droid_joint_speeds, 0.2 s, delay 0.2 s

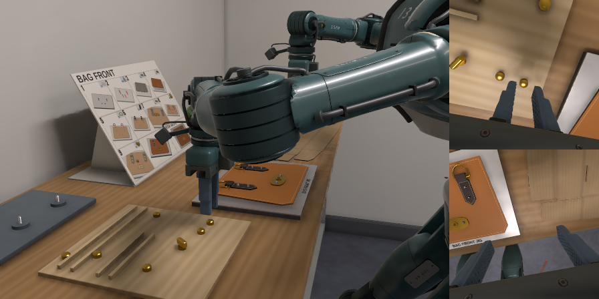R joints 92 71 -85 130 -85 95 -121, 338 -270 167, 0 0 -100, 0 -100 0, 92. L joints 75 40 -87 104 77 -87 64, 440 153 48, 0 1 -100, 0 -100 -1, 24. Torso joints 366. Base. Camera 188 841 371, 29 -91 -28, -95 -30 -1

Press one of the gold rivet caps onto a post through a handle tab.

[0.00, 0.00, 0.00, 0.00, 0.00, 0.00, 0.00, 0.17, -0.07, -0.03, -0.03, -0.05, -0.06, 0.06, -0.01, 0.78, 0.000, 0.000, 0.000, 0.00]
